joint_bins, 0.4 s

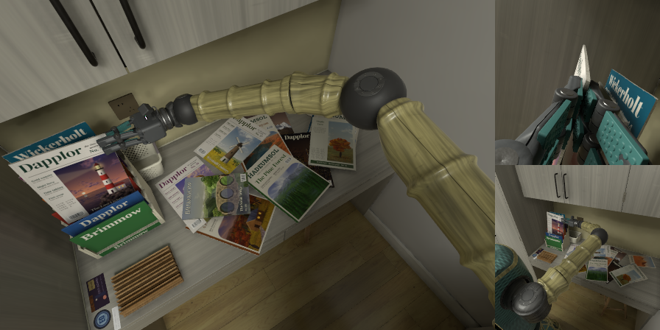R joints 95 12 62 62 38 -53 64, 911 228 392, -7 100 5, 100 8 -4, 3. Torso joints 724. Base. Camera 340 66 909, 52 -20 -83, -46 -89 -7

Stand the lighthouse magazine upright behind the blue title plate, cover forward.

124 129 127 127 127 125 125 0 128 128 128 128
